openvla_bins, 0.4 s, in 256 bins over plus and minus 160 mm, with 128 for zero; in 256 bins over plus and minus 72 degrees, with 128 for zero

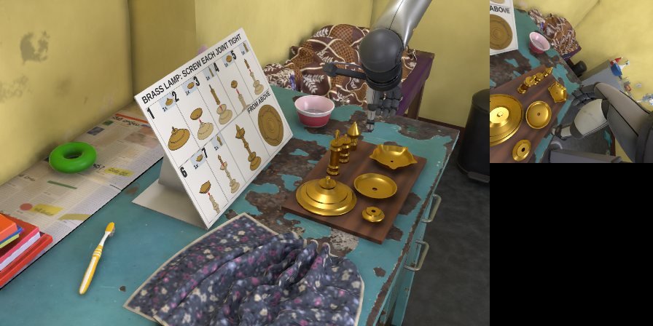R 255 -87 1079, -1 84 55, 48 -48 74, 54, tips 12 6 105, 18 73 105, 3 72 106, -10 73 102. Base. Camera 734, 1 -83 -55

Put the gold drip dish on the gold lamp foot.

128 128 128 128 128 128 171 128 128 128 128 128 128 128 128 128 128 128 128 98 126 125
